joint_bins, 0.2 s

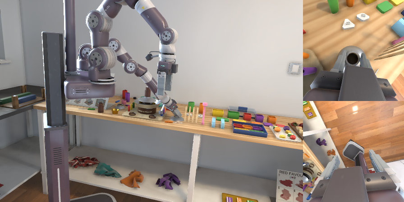R joints 46 -7 37 105 0 46 0, 277 -409 1136, 0 1 -100, -71 -70 0, 94. L joints -15 71 55 12 -94 15 108, 667 78 839, 70 7 -71, 8 -100 -1, 45. Torso joints 823. Base. Camera -193 -1256 1337, 42 87 -25, 90 -42 6

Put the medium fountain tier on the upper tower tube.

128 128 128 128 128 128 128 255 128 110 139 135 130 129 126 100 128 128 128 128
